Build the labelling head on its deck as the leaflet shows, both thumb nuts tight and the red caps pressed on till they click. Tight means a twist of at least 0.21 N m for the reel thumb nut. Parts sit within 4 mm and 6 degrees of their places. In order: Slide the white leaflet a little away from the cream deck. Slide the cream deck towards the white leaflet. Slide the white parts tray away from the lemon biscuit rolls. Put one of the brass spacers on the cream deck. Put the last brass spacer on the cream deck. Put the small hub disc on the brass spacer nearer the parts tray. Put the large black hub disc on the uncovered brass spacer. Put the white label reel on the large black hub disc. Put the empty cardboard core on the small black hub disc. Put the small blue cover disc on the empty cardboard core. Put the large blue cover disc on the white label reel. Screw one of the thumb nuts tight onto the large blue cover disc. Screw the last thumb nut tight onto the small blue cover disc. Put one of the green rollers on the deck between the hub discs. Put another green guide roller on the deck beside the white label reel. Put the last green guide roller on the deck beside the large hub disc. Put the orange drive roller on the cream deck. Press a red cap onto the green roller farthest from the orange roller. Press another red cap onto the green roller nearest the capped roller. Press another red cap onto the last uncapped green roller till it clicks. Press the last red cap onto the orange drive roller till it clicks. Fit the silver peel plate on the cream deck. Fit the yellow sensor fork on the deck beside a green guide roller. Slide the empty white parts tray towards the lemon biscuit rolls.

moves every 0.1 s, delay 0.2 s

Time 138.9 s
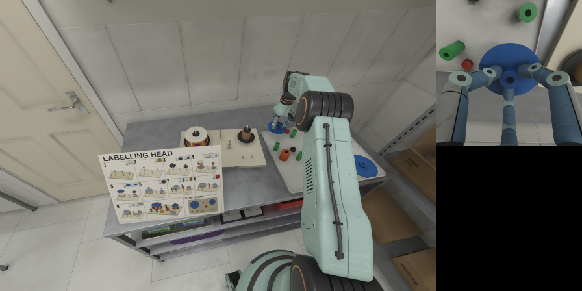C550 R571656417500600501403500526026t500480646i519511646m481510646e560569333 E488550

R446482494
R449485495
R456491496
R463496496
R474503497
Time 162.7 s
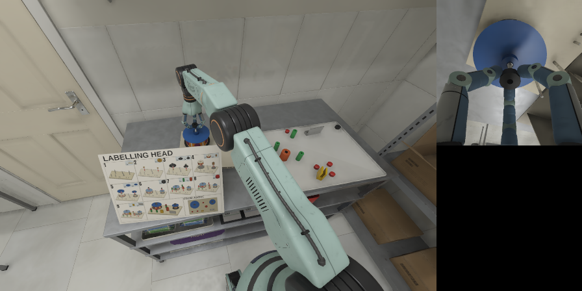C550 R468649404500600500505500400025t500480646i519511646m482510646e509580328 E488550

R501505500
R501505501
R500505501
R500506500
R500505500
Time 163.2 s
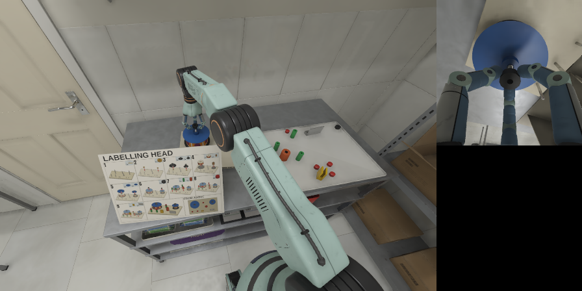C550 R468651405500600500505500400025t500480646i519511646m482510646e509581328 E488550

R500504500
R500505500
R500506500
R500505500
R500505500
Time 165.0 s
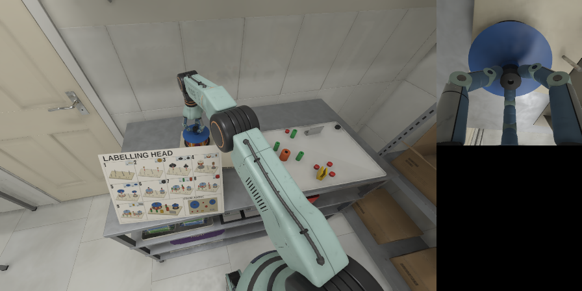C550 R468655405500600500465500406025t500481646i519511646m483511646e509581329 E488550

R500500501501553500500
R501500500501553500500
R501501500500553500500
R500501501500553500500
R500501501500553500500
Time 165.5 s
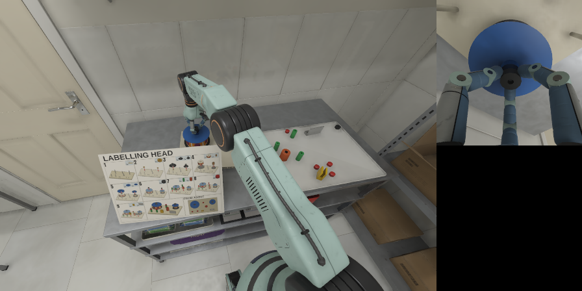C550 R469655405500600500402500479025t500481646i519511646m483511646e509580329 E488550

R501501500500553500500
R501501500500553500500
R500501501501552500500
R500501500501553500500
R500501500500553500500
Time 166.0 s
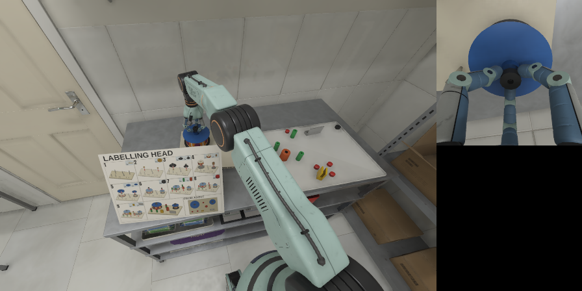C550 R469655404500600500430500571025t500481646i519511646m484511646e509580328 E488550

R500501500500553501500i485495493m509492495
R500501500500554500500
R500501500500553500500
R500501500500553500500
R501500500500553500500
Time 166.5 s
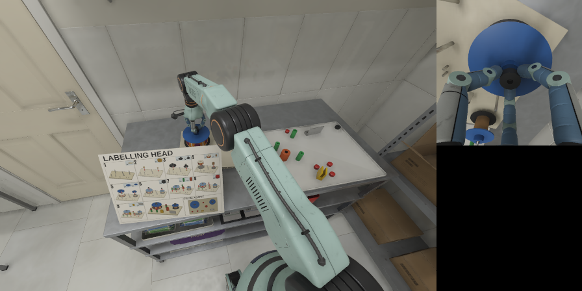C550 R469655404500600500522500597025t500480646i518511646m483510646e509580328 E488550

R500501500500553500500
R500501500501554500500
R500500500501553500500
R500500501500553500500
R500501501500553500500
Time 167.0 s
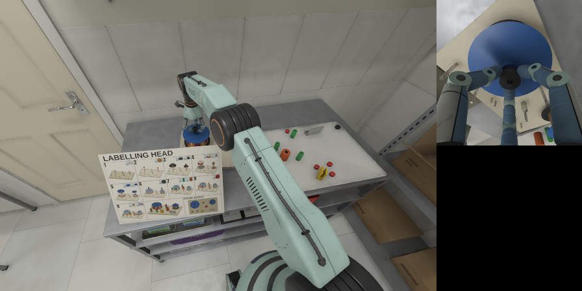C550 R468655404500600500594500534025t500480646i518511646m483510646e509579328 E488550

R500501501500553500500
R500500500500553500500t500506497i493497497m506496497
R500500501500553500500t500501500i499500500m501500500
R500501501500532500500t500498500i502501500m498501500
R500501500500490500500t500496500i503502500m497501500
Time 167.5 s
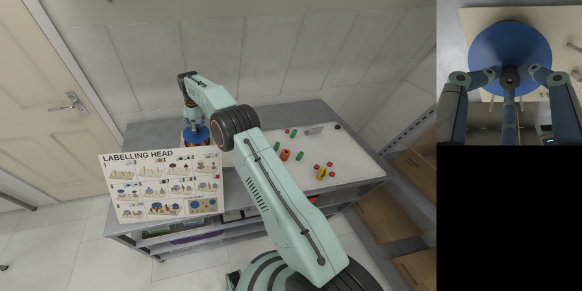C550 R468655404500600500579500438026t500480646i519511646m482511646e509580328 E488550

R500500499500457500500t500497500
R500500499500446500500i501501500m499501500
R500500500500445500500t500498500m499501500
R501500500500445500500m499501500
R501500500500445500500i501500500
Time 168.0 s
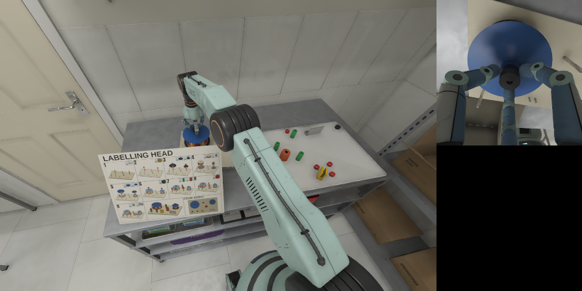C550 R468655404500600500600500498032t500476646i521513646m479512646e509580328 E488550

R501500500500445500500i501500500
R501500500500445500500i501500501
R501500500500445500500
R501500500500445500500m499500500
R500500500500445500500
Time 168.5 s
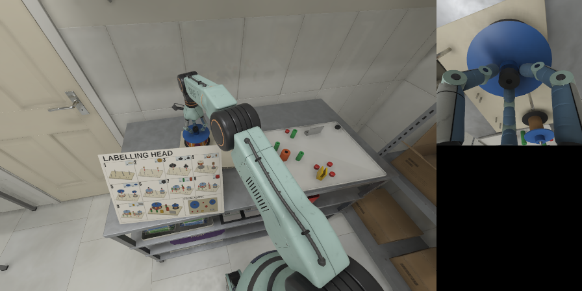C550 R469655404500600500553500585035t500475646i522513646m478513646e509579328 E488550

R500500501500445500500
R500500501500444500500
R500500501500445500500
R500499501500446499500
R500500501500445499500
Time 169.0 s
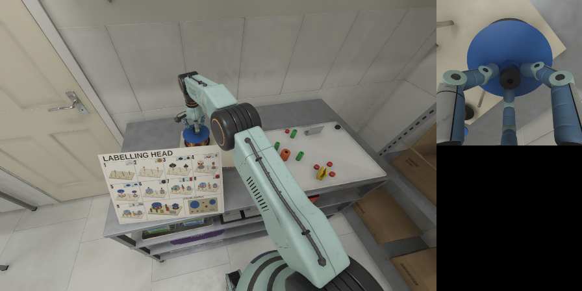C550 R469655404500600500453499588035t500475646i522513647m478513646e509579328 E488550

R499501500499445500500
R500501500499445500500
R500500500500445500500
R499499500500445500500
R499500500500444500500
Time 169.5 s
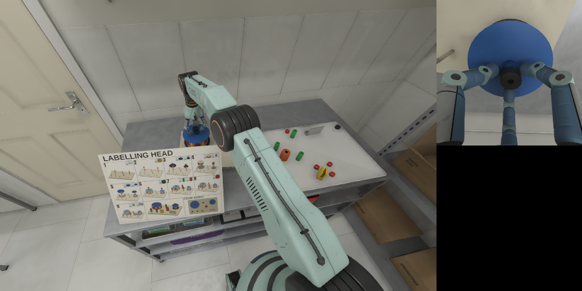C550 R469655405500600500400500504035t500475646i522513647m478513646e509580328 E488550

R499501501500445500500
R499500500500446500500
R499500500500445500500
R499499500501444500500
R500500499501445500500t500504500i495497500m504498500
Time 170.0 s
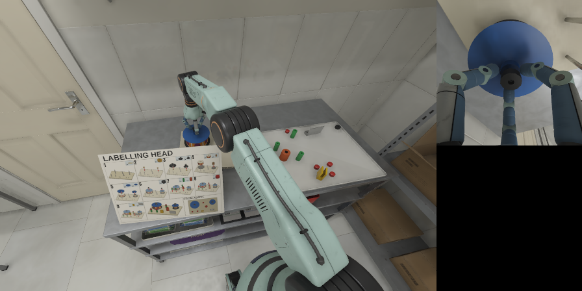C550 R468655405500600500446499416035t500475646i522513647m478513646e509582329 E488550

R500500499500446500500
R500500500500456500500
R500500500500476500500t500504500i500500499m504498500
Rt500504500m504498500
Rt500502500m500501500
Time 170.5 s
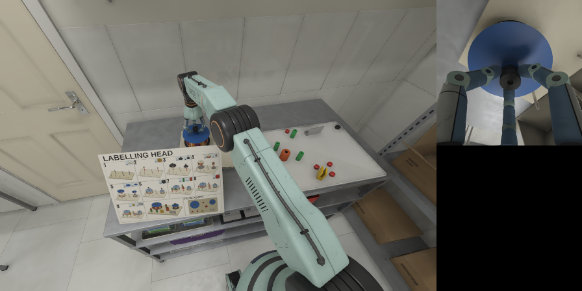C550 R468655404500600500525500403028t500479646i519512647m481511647e509580328 E488550

Rt500502499i493495498m505498498
R500500500500511500500t500505497i488493496m509495495
R500500501500533500500t500506497m510494495
R500500501500549500500
R500500501500554500500t500506497i488495495
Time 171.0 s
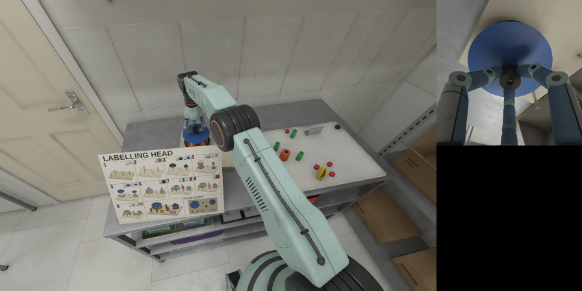C550 R468655405500600500504500400025t500481646i519510647m482511646e509581329 E488550

R500500501500555500500t500507497i487494494m511493495
R501500501500556500500t500508496i485494493m512492494
R501500501500555500500i484493493
R501500501500555500500
R501500501501555500500i485494493
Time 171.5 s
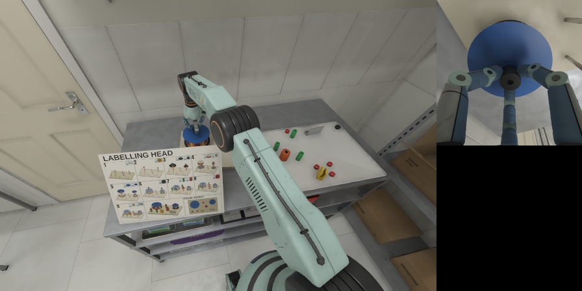C550 R469655405500600500416500446024t500481645i519510646m483510646e509581329 E488550

R501500501501556500500t500508497m512491494
R501500501500555500500
R501500501500555500500
R501500501500555500500
R501500500500555500500
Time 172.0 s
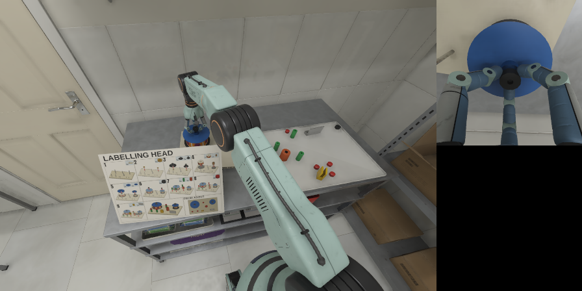C550 R469655404500600500411500545024t500481646i519510646m483510646e509580328 E488550

R501500500500556500500
R501500500500555500500
R501500500501556500500t500510496i484495493m511492494
R501500500501555500500
R501500500500555500500
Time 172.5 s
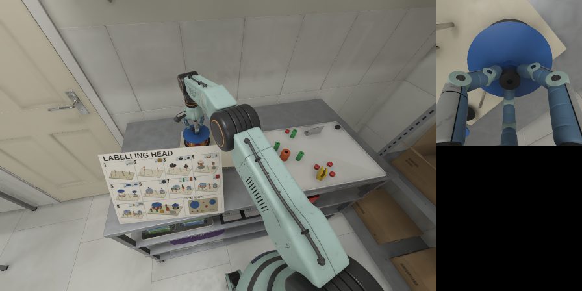C550 R469656404500600500494500600024t500480646i518510646m483509646e509579328 E488550

R500500500500555500500
R500500500500555500500
R500500500500555500500
R500500500500556500500
R500500500500556500500
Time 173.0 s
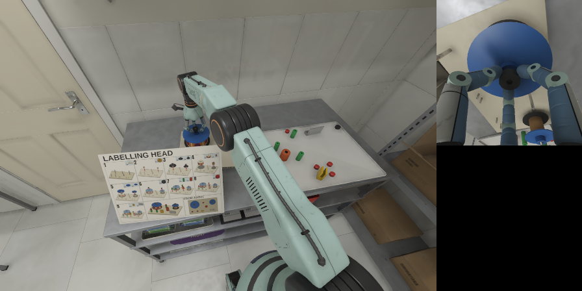C550 R468656404500600500583500556024t500480646i518510646m482509646e509580328 E488550

R500500500500555500500
R500500500500555500500
R500500500500555500500t500505498i492497497m507496497
R500500501500555500500t500501500i499500500m501500500
R500500501500534500500t500498500i502501500m498501500
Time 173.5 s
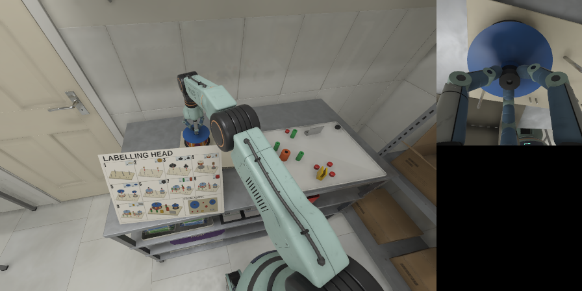C550 R468656404500600500585500448025t500480646i518510646m482509646e509580328 E488550

R500500500500491500500t500496500i503502500m497502500
R500500499500458500500i503502500
R500500499501447500500
R500500500501445500500t500499500m498501500
R501500500500445500500t500499500m499501500
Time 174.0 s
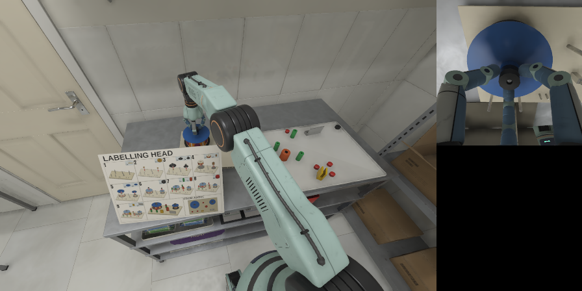C550 R468656404500600500597500477032t500476646i521513647m479511647e509580328 E488550

R501500500500444500500t500498500m499501500
R501500500500445500500
R500500500500445499500
R500500500500445499500
R501500500499445500500
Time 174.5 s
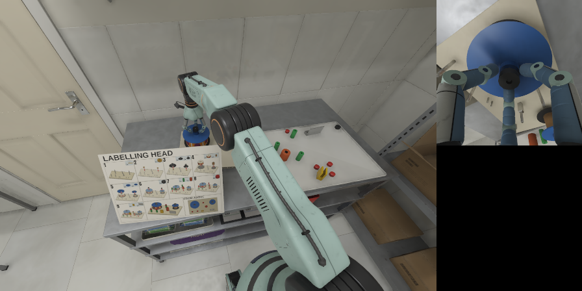C550 R469656404500600500569500572035t500474646i522513647m478512647e509579328 E488550

R501500500499445500500
R501500501500445500500
R500500501500445500500
R500500500500445500500
R500500500500445500500
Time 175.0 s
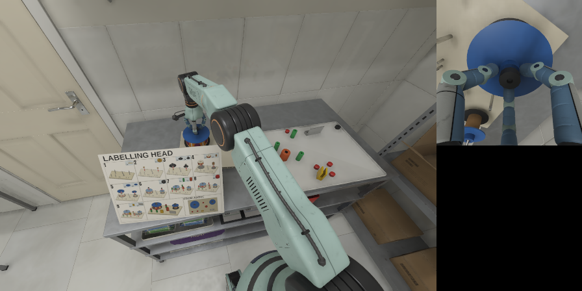C550 R469656404500600500472500596035t500474646i522513647m478512647e509580328 E488550

R500500501500445500500
R500500501500445500500
R499500501500444499500
R499500500500446499500
R499501500500445500500
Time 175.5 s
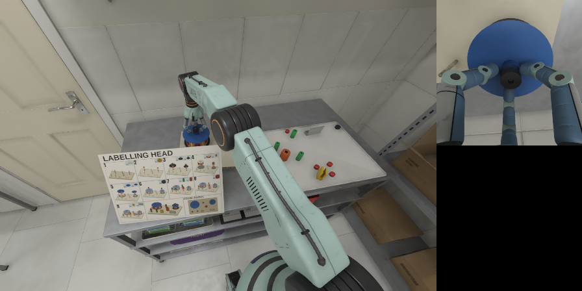C550 R469656405500600500401500514035t500474646i522513647m478512647e509580328 E488550

R499500501500445500500
R500500500500445500500
R499500500500445500500
R499499500500445500500
R499500500500445500500
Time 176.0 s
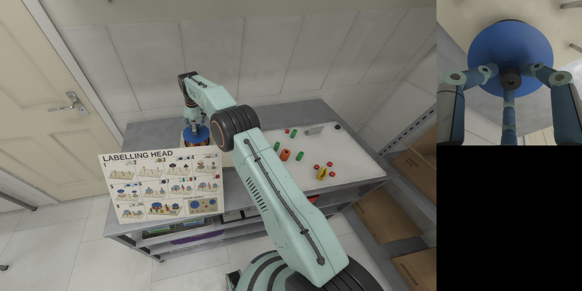C550 R468656405500600500430500429035t500474646i522513647m478512647e509581329 E488550

R500500500500445500500t500504500i495497500m505498500
R500500499500445500500
R500500499500455500500t500504500m505498500
R499500500500477500500t500504500i500500499m501500499
Rt500504500i501500499m500500499
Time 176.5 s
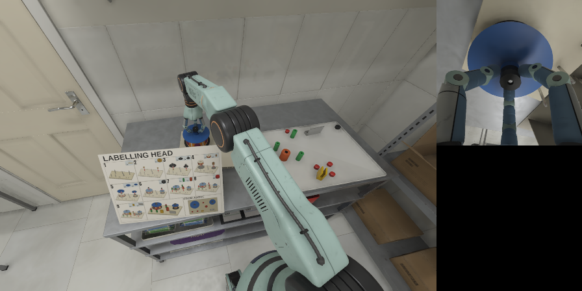C550 R468656404500600500520500402028t500478646i519512647m481511647e509581329 E488550

Rt500504500
R500500500500500500500t500501500i497497499m502499500
Rt500504498i491494497m508495497
R501500500500510500500t500508496i486492494m513493494
R501500500501532500500t500510495i485491493m514492493
R500500501501549500500i486493493
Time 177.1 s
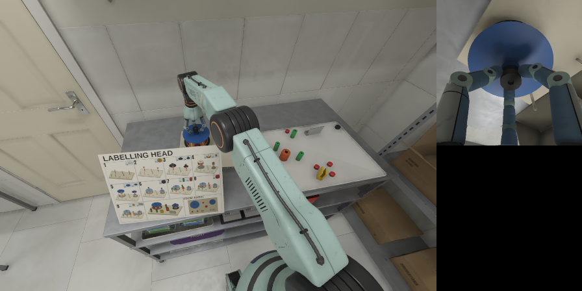C550 R468656404500600499524500403025t500481646i519511647m482510646e509581329 E488550

R500499501500555500500
R501499501500555500500m512492494
R501500501500555500500
R501499500500556500500
R501499500500556500500
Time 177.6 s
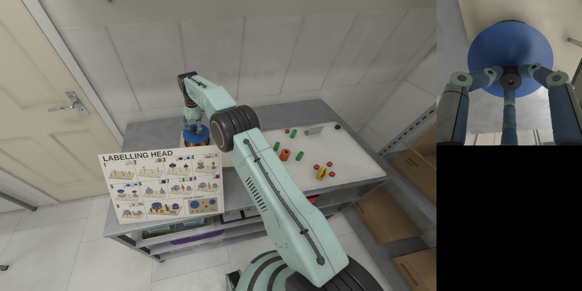C550 R469656405500600500437500422024t500482646i519511646m483510646e509581328 E488550

R500500501500555500500
R500499501500555500500
R501499500500555500500
R501500500501555500500
R501500500501555500500i484494493
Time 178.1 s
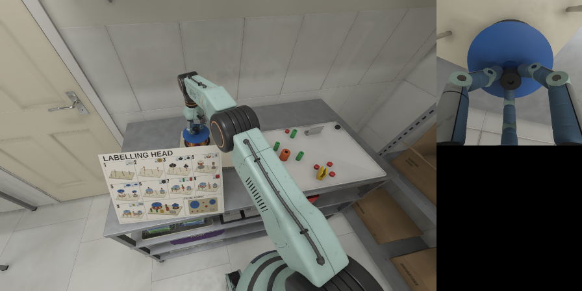C550 R469656405500600500401500515024t500481646i519510646m483510646e509581329 E488550

R500499500500555500500
R500499500500555501500
R500500500500555500500
R501500500500556500500
R500500500500555500500
